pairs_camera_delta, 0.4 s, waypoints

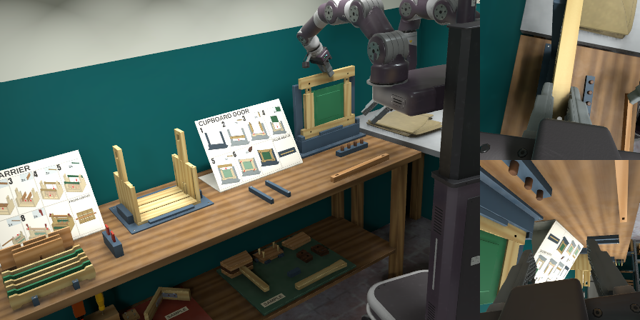R 548 -186 2009, -67 70 24, 27 53 -80, 66. L 396 -390 2124, 53 62 58, 54 28 -79, 20. Base. Camera 832, -9 -92 -38

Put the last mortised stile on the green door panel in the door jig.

R: position x=+0 y=+0 z=+0 | L: position x=+0 y=+5 z=+3 rotation rx=+0.0 ry=+0.0 rz=+0.0 grip=-19 | base forward=+0 left=+0 turn_left=+0.0
